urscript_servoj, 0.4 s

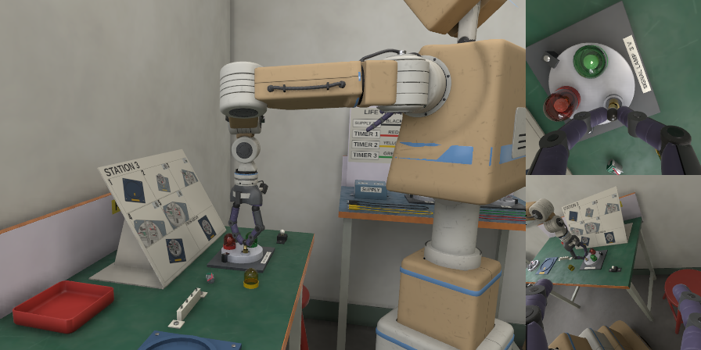R joints 48 74 -14 137 -59 19 -142, 349 -200 366, 38 78 -50, 67 -60 -44, 126, tips 0 -74 146, 0 74 147. L joints 89 47 -106 96 -73 -3 153, 386 344 63, 0 0 -100, -97 -23 0, 7, tips 0 11 145, 0 -13 146. Torso joints 531. Base. Camera -322 958 395, 71 -68 -17, -69 -73 1
servoj([0.8341, 1.2866, -0.2401, 2.3949, -1.0310, 0.3270, -2.4746]) # right
rq_move(0) # right
set_thumb([0.000, -0.074, 0.146]) # right
set_index([0.000, 0.074, 0.147]) # right
servoj([1.5572, 0.8134, -1.8543, 1.6781, -1.2709, -0.0540, 2.6624]) # left
rq_move(240) # left
set_thumb([0.000, 0.011, 0.145]) # left
set_index([0.000, -0.013, 0.146]) # left
set_torso([0.531])
set_base([0.000, 0.000, 0.0000])

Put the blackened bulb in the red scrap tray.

servoj([0.8346, 1.2876, -0.2392, 2.3960, -1.0308, 0.3276, -2.4734]) # right
servoj([1.5816, 0.8417, -1.8423, 1.7337, -1.2885, -0.0666, 2.6691]) # left
rq_move(255) # left
set_thumb([0.000, -0.014, 0.130]) # left
set_index([0.000, 0.024, 0.122]) # left
set_base([0.000, 0.000, 0.0003])
